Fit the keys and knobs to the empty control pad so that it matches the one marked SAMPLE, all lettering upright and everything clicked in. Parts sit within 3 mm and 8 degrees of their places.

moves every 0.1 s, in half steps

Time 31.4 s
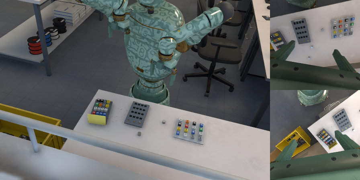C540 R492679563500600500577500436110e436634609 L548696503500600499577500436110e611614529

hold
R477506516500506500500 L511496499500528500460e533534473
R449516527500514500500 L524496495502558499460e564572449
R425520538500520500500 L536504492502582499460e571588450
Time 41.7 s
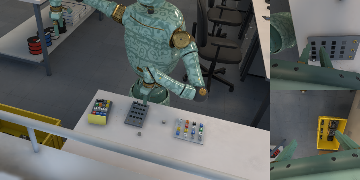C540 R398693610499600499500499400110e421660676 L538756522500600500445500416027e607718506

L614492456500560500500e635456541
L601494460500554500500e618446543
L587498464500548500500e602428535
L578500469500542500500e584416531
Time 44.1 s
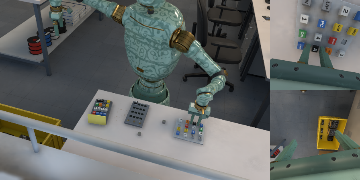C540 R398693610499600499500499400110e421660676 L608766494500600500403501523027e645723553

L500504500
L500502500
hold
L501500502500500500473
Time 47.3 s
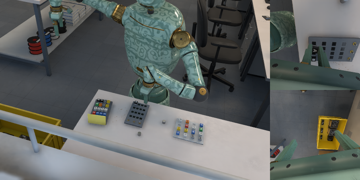C540 R398693610499600499500499400110e421660676 L533756525501600499459499409017e600718503

L445504524501468502500e435512498
L470502512501482502500e465506501
Le489504501
L498500501500498500500
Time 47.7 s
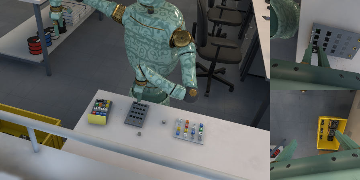C540 R398693610499600499500499400110e421660676 L525756528500600500473500404017e591719503

hold
L501498502
hold
hold
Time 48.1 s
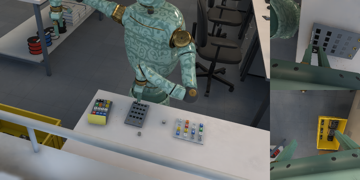C540 R398693611499600499500499400110e421660676 L525756528500600499474500404017e590719502

hold
L504508498496500502500
L505518497494500501500
L504522498
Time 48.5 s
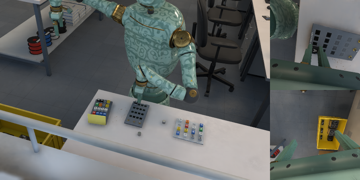C540 R398693611499600499500499400110e421660676 L525759528500600497474497404017e591720503

L502522499497500499500
L500520500498500501500
L500518500
L500514500
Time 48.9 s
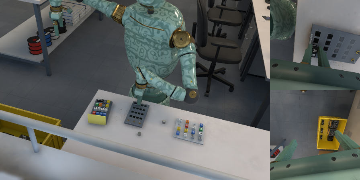C540 R398693611499600499500499400110e421660676 L525763528500600496474496404017e593724506

L501514502
L503516501e508518516
L502518499
L504518498
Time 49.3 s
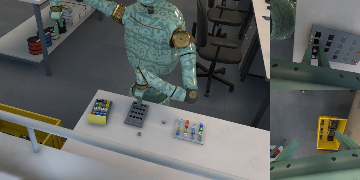C540 R398693611499600499500499400110e421660676 L525765528499600496474496404017e593726508

hold
hold
hold
L502508499
L500500500499500498510
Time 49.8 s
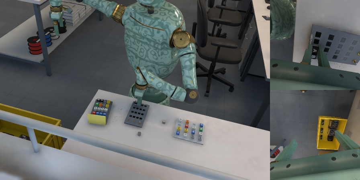C540 R398693611499600499500499400110e421660676 L525765528500600496474496404017e593726508

L500498500
hold
hold
hold
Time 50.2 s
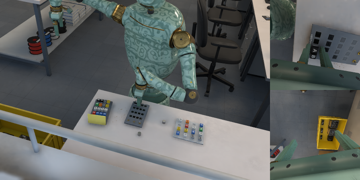C540 R398693611499600499500499400110e421660676 L525764528500600496474496404027e593725507

L500492500
L500482500
L503472501
L507468497500502500500
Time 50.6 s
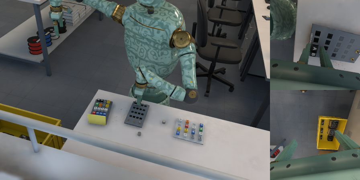C540 R398693611499600499500499400110e421660676 L525761528500600496474496404027e592723505

L527476482502512499500
L550484465503526501500e565488506
L575488448503540501500e600486518
L592488438503550501500e619472525
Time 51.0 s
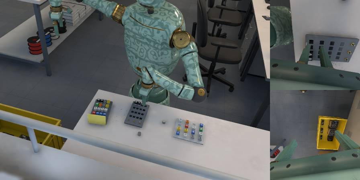C540 R398693610499600499500499400110e421660676 L535757520499600497457497410027e605719506

L598488432500552500500e621458530
L599490430500554500500e615446536
L598492428500554500500e607434537
L597494429500552500500e594418534
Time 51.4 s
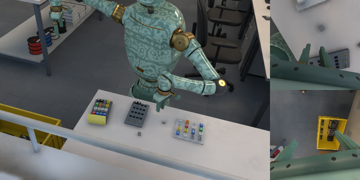C540 R398693611499600499500499400110e421660676 L558755505499600499426498433027e630707513

L589496435500550500500e574414529
L576498441500546500500e552456535
L573502440498546501500e534514548
L587506431498550501500e528544558
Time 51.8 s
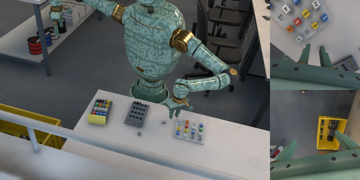C540 R398693611499600499500499400110e421660676 L576755492498600500407498462027e643699521

L598508426500552500500e517550554
L601510424499552498500
L599512425496552497500
L593514431498550496500
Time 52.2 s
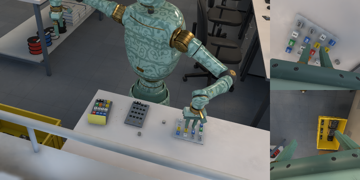C540 R398693611499600499500499400110e421660676 L598757476499600501400499500027e645708530

L580512441499542498500
L560508458499530498500e488522499
L535506476499518498500
L515504490
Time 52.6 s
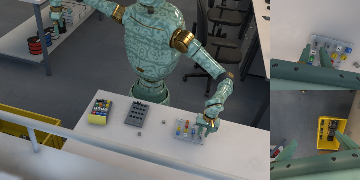C540 R398693610499600499500499400110e421660676 L611759467499600502403499523027e643711530

L504502498
hold
hold
hold
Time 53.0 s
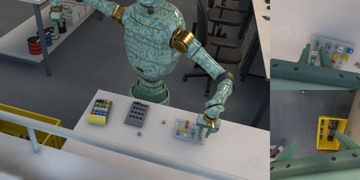C540 R398693610499600499500499400110e421660676 L612759467500600502403499523027e643711530

L492514502500502500500
L486528502
L489532501
L496528500
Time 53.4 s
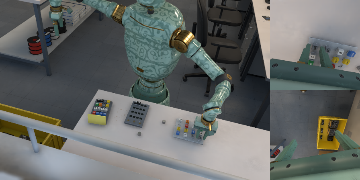C540 R398693610499600499500499400110e421660676 L610764467500600502403499524027e641714530

L500520500498500501500
L501512502
L500504500
hold
hold
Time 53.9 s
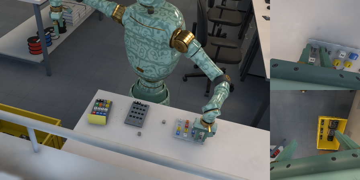C540 R398693610499600499500499400110e421660676 L609767467500600502403499524027e640716531

L501498502500500500473
hold
L500500500
hold
hold
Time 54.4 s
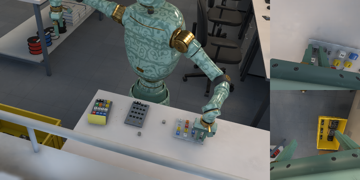C540 R398693610499600499500499400110e421660676 L609767467500600502403499524017e640716531

hold
L501488502
L501476502
L501464502
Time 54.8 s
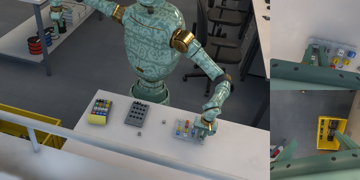C540 R398693610499600499500499400110e421660676 L610764467500600502403499524017e641715530

L496460506
L476468520502488499500
L452482539502474499500e509484500
L429488556503460501500e509484500
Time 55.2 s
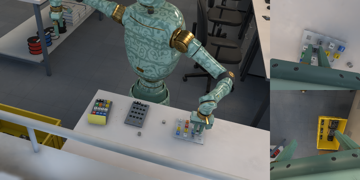C540 R398693610499600499500499400110e421660676 L602758472500600501401500512017e644710530

L414488570501450502500e507476492
L409488578503446501500e504466480
L409488578503446501500
L410490575503446501500
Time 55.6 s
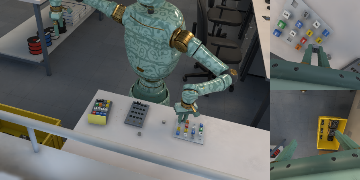C540 R398693611499600499500499400110e421660676 L582755487500600500404500473017e644702525

L411492574503448501500e475440439
L421494567501452502500e466470448
L430496558501454502500e460518464
L430498556501456502500e447560472
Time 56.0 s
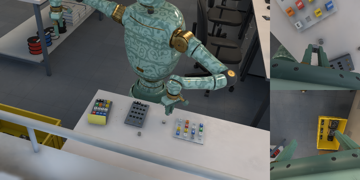C540 R398693611499600499500499400110e421660676 L565754501499600499419499441017e638697515

L420500561500454500500
L412502567499448498500
L407504569499446498500
L411506568500448500500
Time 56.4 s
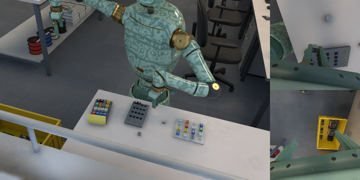C540 R398693610499600499500499400110e421660676 L545755515500600498446498416017e619712508

L415508563498450501500
L429506555498456501500
L448504540500468500500
L468504526502480499500e457512499
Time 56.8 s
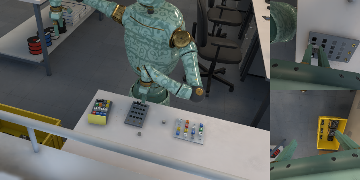C540 R398693611499600499500499400110e421660676 L530756525500600497471497404017e598717503

Le481510502
L497500504
hold
hold
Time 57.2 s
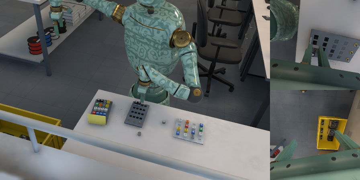C540 R398693610499600499500499400110e421660676 L529756526500600498473498404017e596718503

L503508501500498500500
L502518499
L500522500
L500522500499500503500
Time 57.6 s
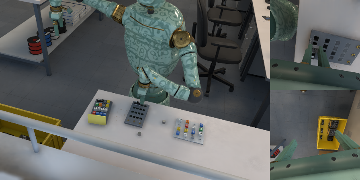C540 R398693610499600499500499400110e421660676 L529760526500600498474498404017e597720504

L500520500
L500516500
L501516502
L503516501
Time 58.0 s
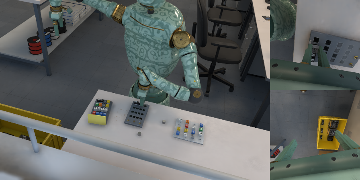C540 R398693611499600499500499400110e421660676 L530763526499600497474497403017e598723507

L503518501
L503524501
hold
L500518500
hold
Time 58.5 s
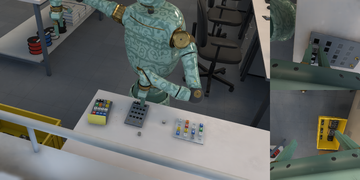C540 R398693611499600499500499400110e421660676 L530765526499600497474497403017e599724508

hold
L498508501
L498500501502500499510
L498500501500500500500
L498498501
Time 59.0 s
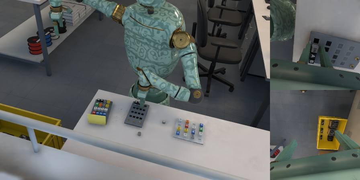C540 R398693610499600499500499400110e421660676 L530765526500600498474498403027e598724507

hold
L500496500
L500492500e498500501
L503484501e496494495
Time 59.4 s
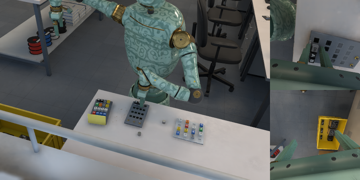C540 R398693610499600499500499400110e421660676 L529764526500600497474497403027e598724507

L503474501e494484487
L505468497502502499500e496476482
L524472482502518499500e524476490
L550482465500536500500e562480503
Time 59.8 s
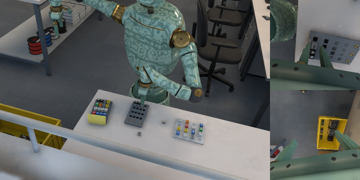C540 R398693611499600499500499400110e421660676 L532758525500600498469498405027e600720504

L575486448501554502500e595474518
L591486436503566501500e613464527
L597488429502570499500e613450532
L597492429500572500500e606438535
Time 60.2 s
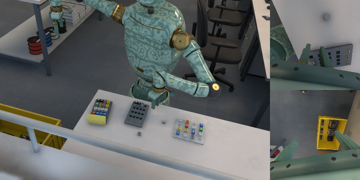C540 R398693610499600499500499400110e421660676 L550755511499600499431499428027e622712510

L596496427500574500500e596430538
L596502427500572500500
L587506431501568502500e563446538
L578508436498566501500e543500548
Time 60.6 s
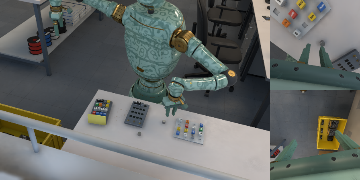C540 R398693611499600499500499400110e421660676 L571756496499600501404499472027e640698518

L580512435498564501500e528538553
L582516436497562499500e515548550
L571516445499552498500e507540537
L552512461499536498500
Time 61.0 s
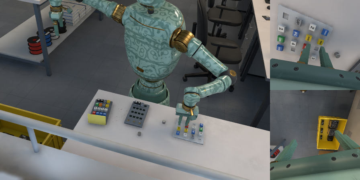C540 R398693610499600499500499400110e421660676 L589759483500600501401500515027e644706528

L530508479499522498500
L513504494
hold
hold
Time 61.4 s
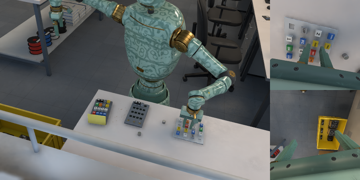C540 R398693610499600499500499400110e421660676 L593760481501600502403500524027e644707529

L500500500
hold
L500502500
L499510498
L498520496
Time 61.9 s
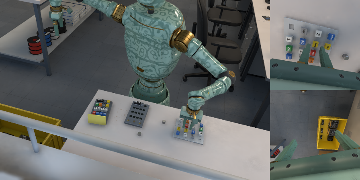C540 R398693611499600499500499400110e421660676 L593761480501600502403501524027e644708529

L498526496498500501500
L501526497
L500520500
L500512500
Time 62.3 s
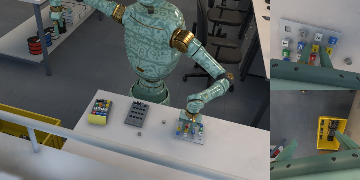C540 R398693610499600499500499400110e421660676 L593766480501600501403500524027e643711530

hold
hold
L501500502500500500473
hold
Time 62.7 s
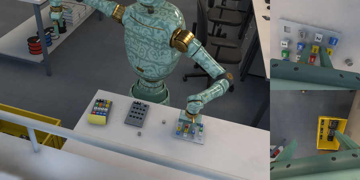C540 R398693610499600499500499400110e421660676 L593767480501600501403500524027e643712530

hold
hold
hold
hold
L500488500
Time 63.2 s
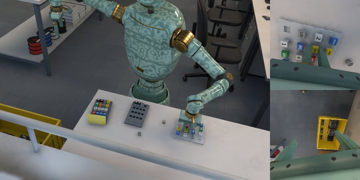C540 R398693610499600499500499400110e421660676 L593767480501600501403500524017e643712530

L500476500
L501464502
L496458506500498500500
L479468521502482499500
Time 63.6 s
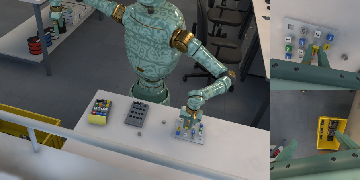C540 R398693610499600499500499400110e421660676 L592759481501600500402500522017e644707529

L457480539502464499500e501472479
L432484557502446499500e495464467
L418482569503436501500e485448450
L420484570501436502500e475442443
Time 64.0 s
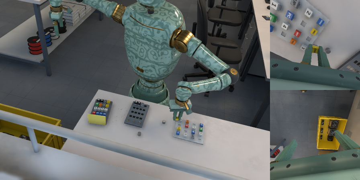C540 R398693611499600499500499400110e421660676 L576756493501600500402501482017e643698521

L430488563500438500500e469480455
L429492561501436502500e454540469
L417494567501432502500e435568467
L410498572500430500500e417570462
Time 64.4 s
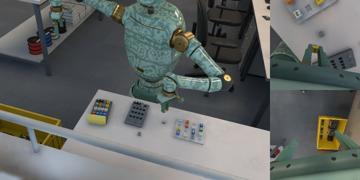C540 R398693610499600499500499400110e421660676 L559754506500600499421499438017e633702513

L410502572500430500500
L414506570500430500500
L418508564500434500500
L430508554500444500500
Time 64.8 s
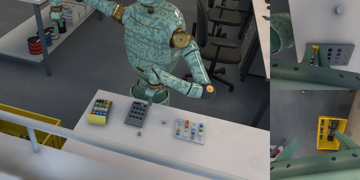C540 R398693610499600499500499400110e421660676 L539755521499600498459498409017e612714505

L452508539500460500500
L474504524500476500500
hold
hold
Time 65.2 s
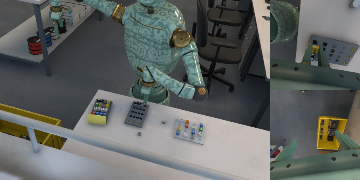C540 R398693610499600499500499400110e421660676 L534756525500600498473498404017e602716503

hold
L502510499500498500500
L504520498
L504522500e511522517
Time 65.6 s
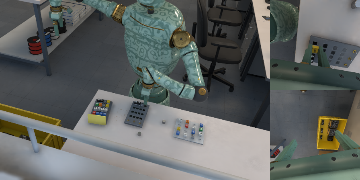C540 R398693611499600499500499400110e421660676 L535759525500600499474498403017e603718504

L503522501
L500520500
L498516501
L501514502
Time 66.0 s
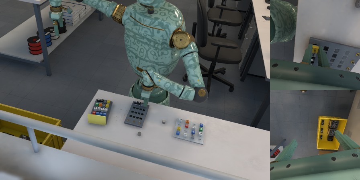C540 R398693610499600499500499400110e421660676 L535763525500600499474499403017e604721507

L503514501
L503516501
L503520501501500502500
L503518501
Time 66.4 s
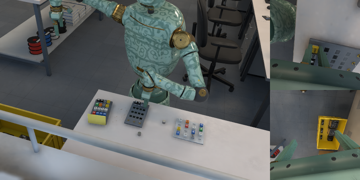C540 R398693611499600499500499400110e421660676 L535765525498600498474498403017e606723509

hold
hold
hold
L500508500
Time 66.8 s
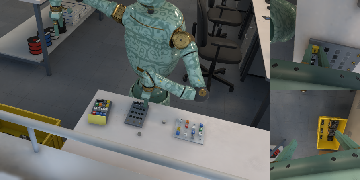C540 R398693611499600499500499400110e421660676 L535765525499600498474498403017e606723509

L498502501501500497510
L498500501
hold
hold
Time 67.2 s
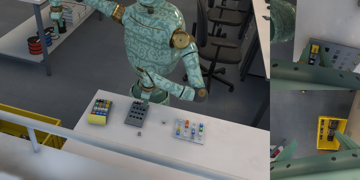C540 R398693611499600499500499400110e421660676 L535765525500600499474499403027e605723508

L500496500
L500492500
L502484499
L503474501
